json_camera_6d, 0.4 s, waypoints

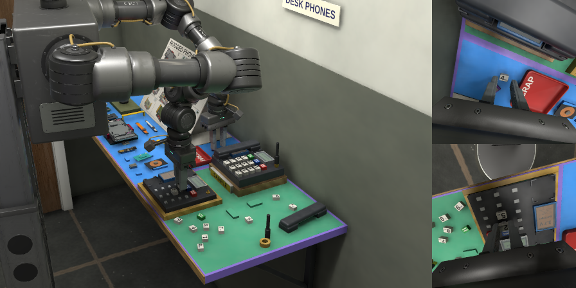R -101 113 1593, 1 89 45, -47 -39 79, 19. L 7 2 1848, 1 89 46, -80 28 -53, 28. Base. Camera 881, 0 -89 -45
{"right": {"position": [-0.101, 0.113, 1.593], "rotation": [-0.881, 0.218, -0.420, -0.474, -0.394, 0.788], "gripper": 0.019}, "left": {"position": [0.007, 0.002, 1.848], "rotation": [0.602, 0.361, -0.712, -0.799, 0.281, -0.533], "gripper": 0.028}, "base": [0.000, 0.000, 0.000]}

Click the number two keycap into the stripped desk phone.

{"right": {"position": [-0.101, 0.125, 1.599], "rotation": [-0.881, 0.217, -0.420, -0.473, -0.394, 0.788], "gripper": 0.000}, "left": {"position": [0.007, 0.002, 1.848], "rotation": [0.602, 0.361, -0.712, -0.798, 0.280, -0.533], "gripper": 0.028}, "base": [0.000, 0.000, 0.000]}
